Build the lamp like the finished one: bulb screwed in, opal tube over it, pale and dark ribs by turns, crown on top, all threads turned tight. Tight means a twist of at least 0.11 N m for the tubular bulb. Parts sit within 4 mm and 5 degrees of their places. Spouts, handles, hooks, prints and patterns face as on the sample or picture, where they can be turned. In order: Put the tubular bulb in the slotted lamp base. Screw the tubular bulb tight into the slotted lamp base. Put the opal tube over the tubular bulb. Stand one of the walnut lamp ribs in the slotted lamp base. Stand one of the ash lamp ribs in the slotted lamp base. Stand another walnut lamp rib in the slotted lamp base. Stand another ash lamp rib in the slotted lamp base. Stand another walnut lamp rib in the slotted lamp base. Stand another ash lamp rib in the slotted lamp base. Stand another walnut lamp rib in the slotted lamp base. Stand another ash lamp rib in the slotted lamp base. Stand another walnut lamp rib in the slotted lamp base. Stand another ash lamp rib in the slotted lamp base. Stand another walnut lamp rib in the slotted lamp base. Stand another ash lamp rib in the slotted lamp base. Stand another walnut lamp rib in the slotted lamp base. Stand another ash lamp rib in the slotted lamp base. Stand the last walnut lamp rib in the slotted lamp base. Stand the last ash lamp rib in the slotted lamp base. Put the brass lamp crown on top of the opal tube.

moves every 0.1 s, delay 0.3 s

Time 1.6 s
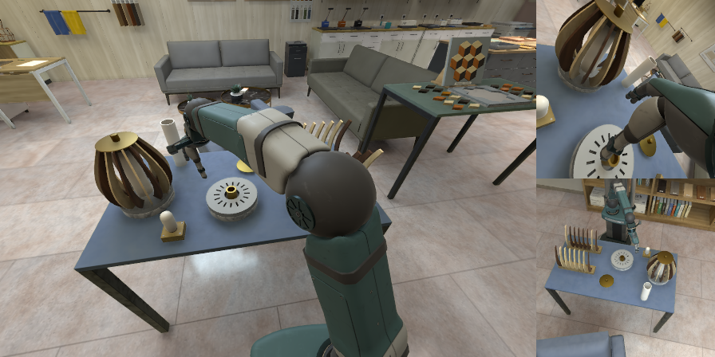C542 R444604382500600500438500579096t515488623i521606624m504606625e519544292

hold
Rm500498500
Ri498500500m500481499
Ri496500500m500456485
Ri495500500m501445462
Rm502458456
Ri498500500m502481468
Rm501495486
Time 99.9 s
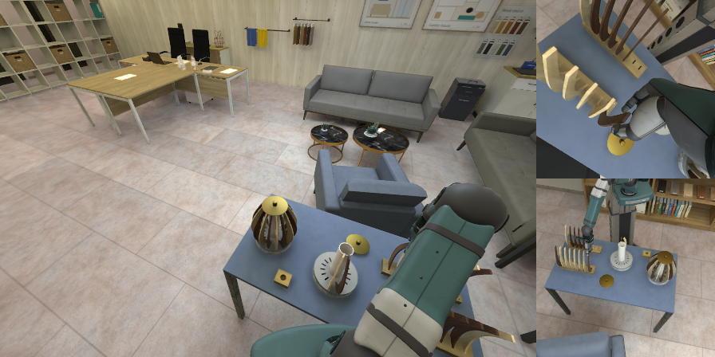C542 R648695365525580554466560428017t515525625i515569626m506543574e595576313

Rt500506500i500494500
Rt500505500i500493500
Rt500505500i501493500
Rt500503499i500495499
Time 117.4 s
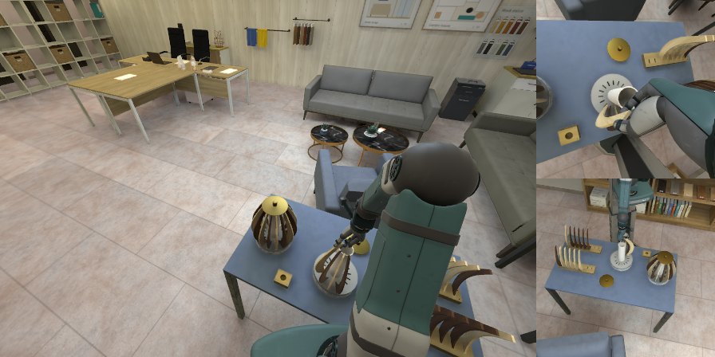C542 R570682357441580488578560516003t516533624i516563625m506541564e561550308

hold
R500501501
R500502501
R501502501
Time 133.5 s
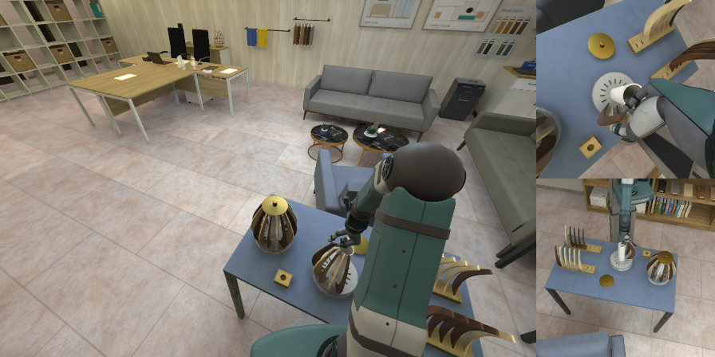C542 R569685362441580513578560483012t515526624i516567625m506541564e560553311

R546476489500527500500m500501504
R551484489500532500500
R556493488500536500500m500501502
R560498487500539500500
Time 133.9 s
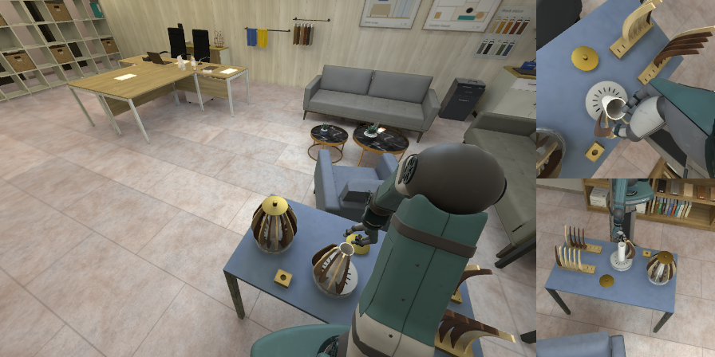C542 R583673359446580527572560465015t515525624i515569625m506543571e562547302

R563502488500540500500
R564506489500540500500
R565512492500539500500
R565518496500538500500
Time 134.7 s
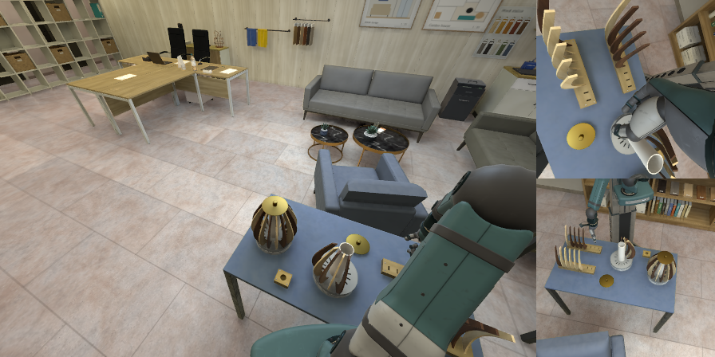C542 R636675352498580560502560420016t515525624i515569625m506543574e583554299

R537531509501516499500
R526525507501512499500
R515517505500507499500
R507510504
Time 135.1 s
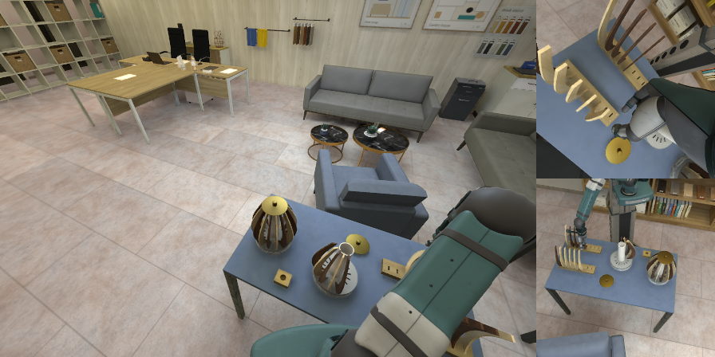C542 R659689355520580556472560425016t515525624i515569625m506543574e598571305

hold
R500501501
R499500500500500500500
hold
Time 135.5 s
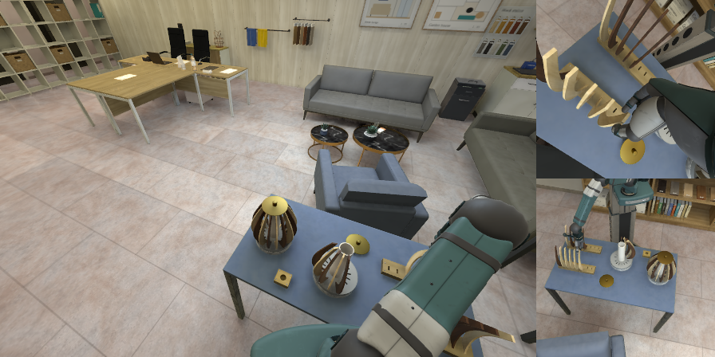C542 R665695357525580554466560427016t515525624i515569625m506543574e603581308

Rt500504500i500495500
hold
Rt500504500i500495500
Rt500504500i500495500
Ri500495500
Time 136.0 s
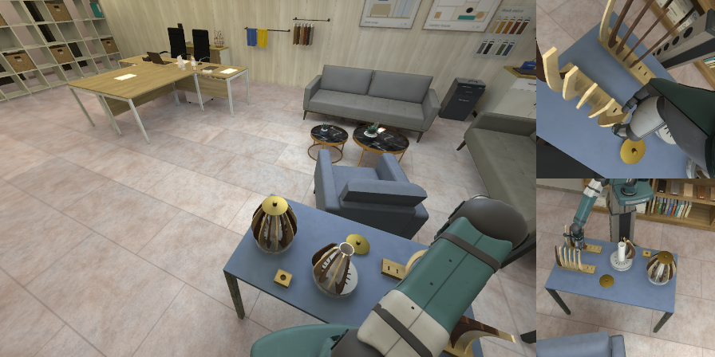C542 R665695357525580554466560427013t515527624i515567625m506543574e603581308

Rt500503500i501494500
Ri500496499
Rt500508498i501492497m500500498
Rt501513496i502489496m500500497
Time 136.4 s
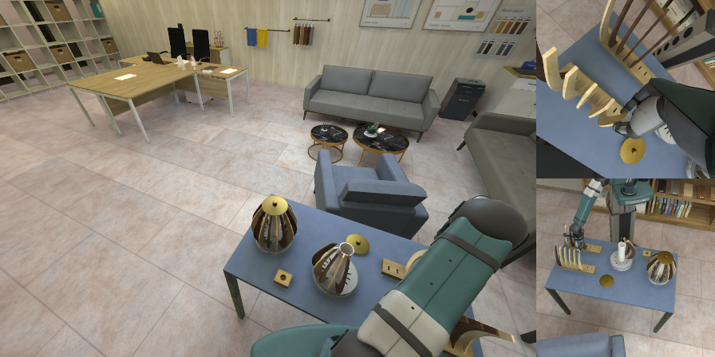C542 R665695357525580554466560427008t515530624i515562626m506543574e603581308

Ri502489496
Rt502514496i502488496m500500497
R500498500i502487496m500500497
R500496500m500500497
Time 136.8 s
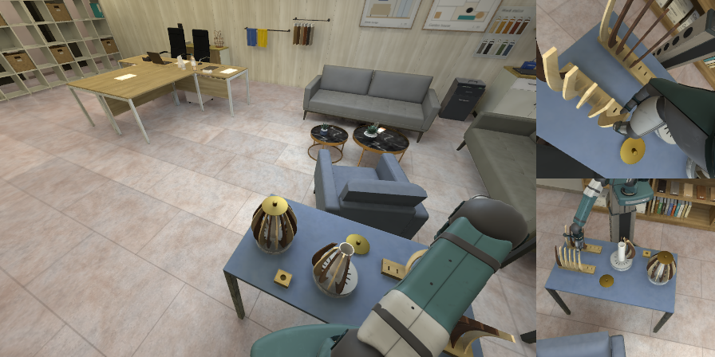C542 R665695357525580554466560427006t515531624i516561625m506544572e603581308

R500491500
R500487500m500500497
R500484500
R500482501
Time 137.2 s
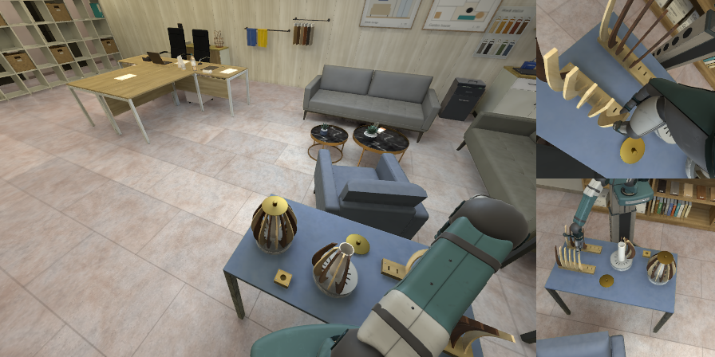C542 R665694357525580554466560427006t515531624i516560625m506544569e603581308

R497476503500499500500m500500497
R492472505500496500500
R483474510500492500500
R475480515500488500500m500501498
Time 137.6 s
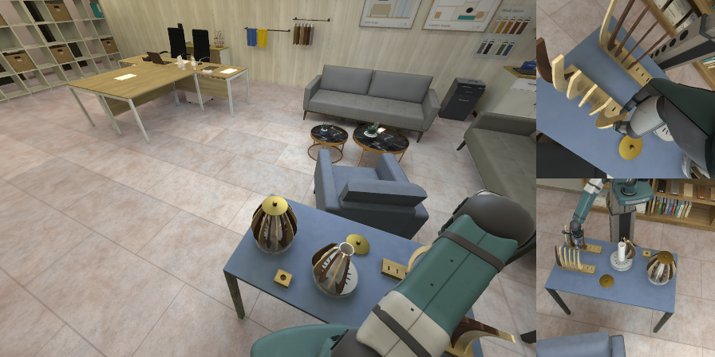C542 R665687357525580555466560427006t515531624i516561625m506544566e601577307

R465488522500484500500
R456495526500480500500
R448499528500476500500
R443500527500473500500
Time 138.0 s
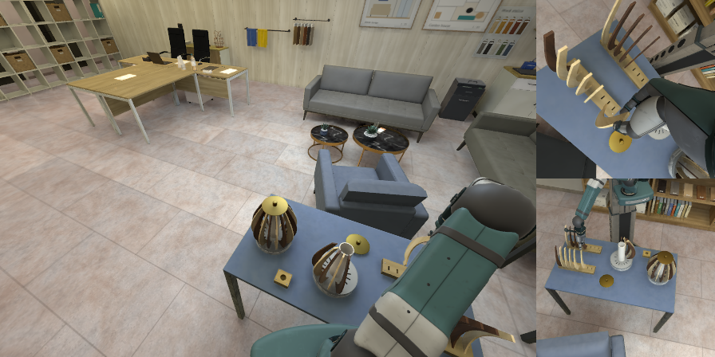C542 R657677362518580558476560424006t515531624i516561625m506545563e596570307

R440500523500472500500
R439500519500473500500
R439500513500473500500
R438499507500473500500
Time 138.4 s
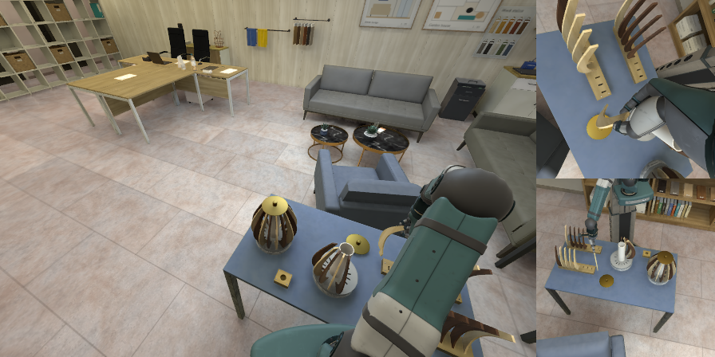C542 R634677374497580560505560420007t515531624i516561625m506545563e586565310

R437499501500473500500
R437500496500473500500
R438500491499473500500
R440500487499474500500
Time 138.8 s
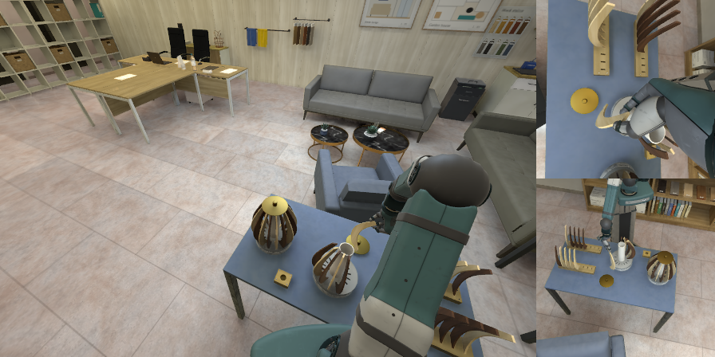C542 R607677378474580555535560428007t515531624i516561625m506545563e575559312

R450503484500478500500
R462505483500482500500
R478508483499488500500
R490511484499493500500
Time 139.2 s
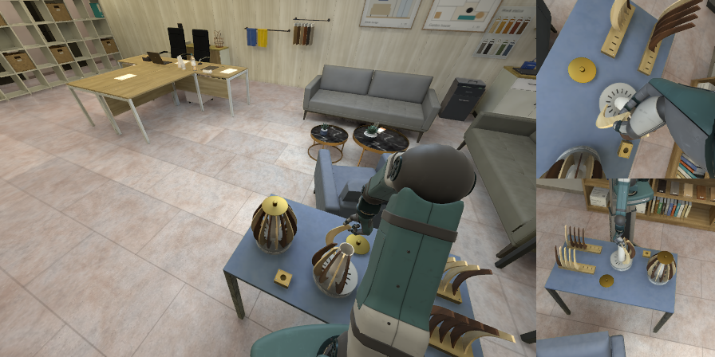C542 R580677374456580541559560447007t515531624i516561625m506545562e563553310

R498509488
R502506493500500500500
hold
R501501499
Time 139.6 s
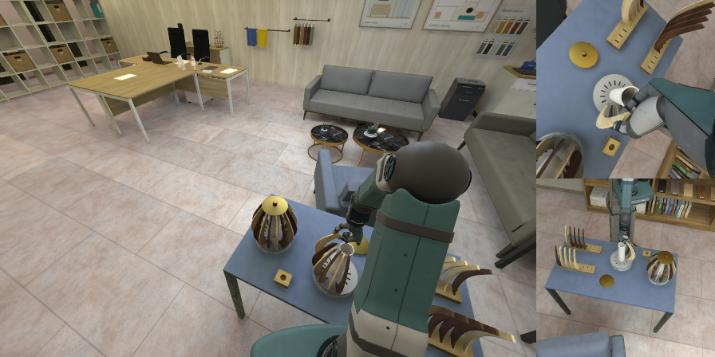C542 R571681366450580533567560456007t515531624i516561625m506545562e559551309

hold
hold
Rm499498500
hold
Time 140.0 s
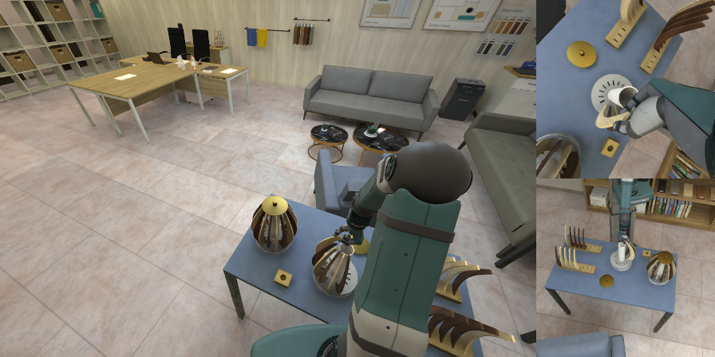C542 R572682365450580533567560456007t515531624i516561625m506545562e560551309

Rm499498500
Rm500498500
Rm500498501
hold
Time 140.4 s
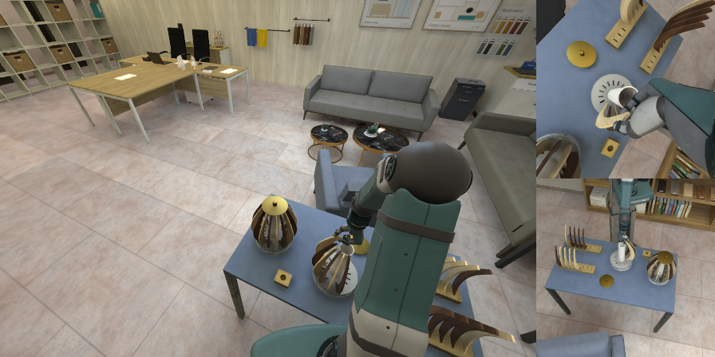C542 R572682365450580533567560456006t515531624i516561625m505543563e560551309

hold
hold
hold
hold
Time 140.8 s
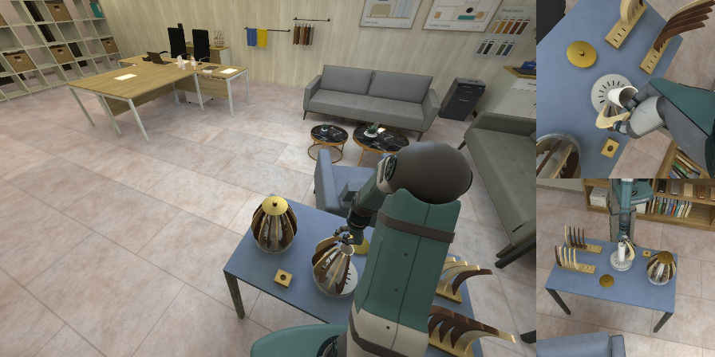C542 R572682365450580533567560456005t515531624i516561625m505541563e560551309

hold
hold
hold
R500502500
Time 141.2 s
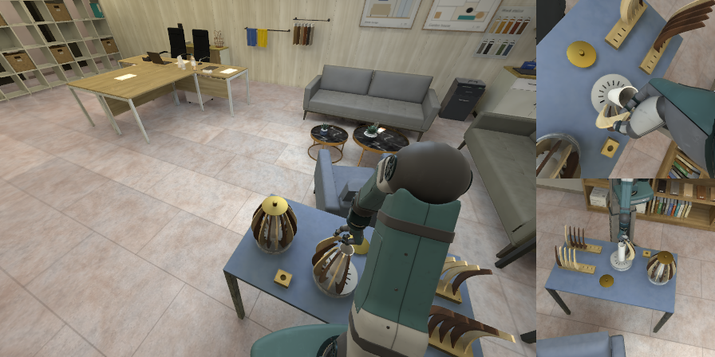C542 R572682365450580533567560456005t515531624i516561625m505541563e560551309

R500503500
R500503500
R500503499
R500503499500501500500
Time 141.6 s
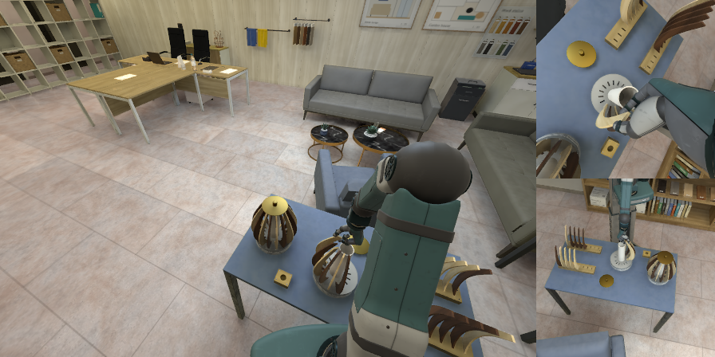C542 R572682365450580533567560456005t515531624i516561625m505541563e560551309

R500503499
R500502500
R500502500
R500502500
